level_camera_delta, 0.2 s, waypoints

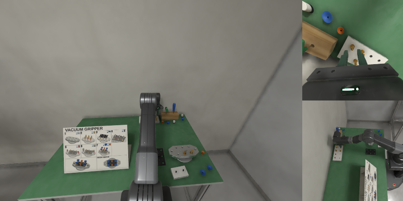R 52 664 860, 0 100 0, -76 0 -65, 29. Base. Camera 1601, 0 49 87, 100 0 0

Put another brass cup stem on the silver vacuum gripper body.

R500508500 B500500500
